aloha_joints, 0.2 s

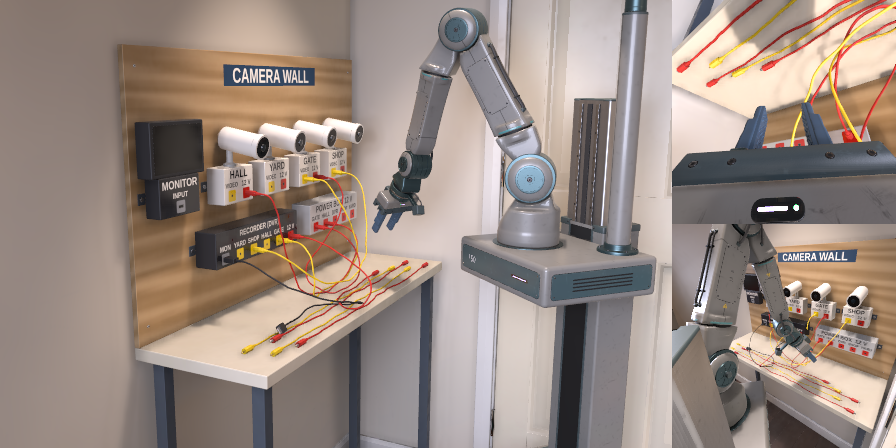R joints 38 21 -12 145 36 -21 -10, 284 -349 160, 13 -57 -81, 97 25 -2, 41. Torso joints 539. Base. Camera 1076 1418 542, -34 -92 -19, -94 35 0
[0.660, 0.370, -0.208, 2.524, 0.626, -0.366, -0.177, 0.37, 0.539, 0.000, 0.000, 0.000]

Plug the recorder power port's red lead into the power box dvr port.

[0.778, 0.484, -0.178, 2.522, 0.542, -0.517, -0.037, 0.37, 0.539, 0.000, 0.000, 0.000]
